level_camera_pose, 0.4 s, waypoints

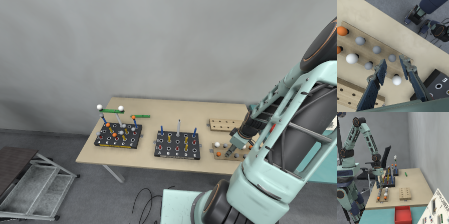R 350 683 322, 0 100 0, -76 0 -65, 38. Base. Camera 758, 0 74 67, 100 0 0
R587671330500600500424500435038 B500500500

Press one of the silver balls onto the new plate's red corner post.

R587674331499600500424500436038 B500500499
